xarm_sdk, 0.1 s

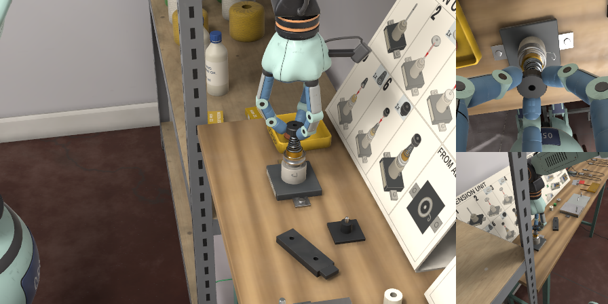R 458 -43 108, 0 0 -100, -65 -76 0, 21, tips 0 -18 146, 16 9 147, -16 9 147. Camera 222 -965 703, 12 82 -56, 99 -16 -3
arm.set_servo_cartesian([457.6, -42.8, 108.0, -179.9, -0.2, -40.3])
arm.set_gripper_position(125)
arm.move_thumb(0.0, -18.4, 146.3)
arm.move_index(15.9, 9.2, 146.5)
arm.move_middle(-16.1, 9.0, 146.6)

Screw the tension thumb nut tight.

arm.set_servo_cartesian([457.6, -42.8, 109.1, -179.7, 0.0, -66.7])
arm.set_gripper_position(37)
arm.move_thumb(0.0, -5.0, 139.6)
arm.move_index(-2.6, 0.6, 136.5)
arm.move_middle(1.3, -2.7, 136.4)
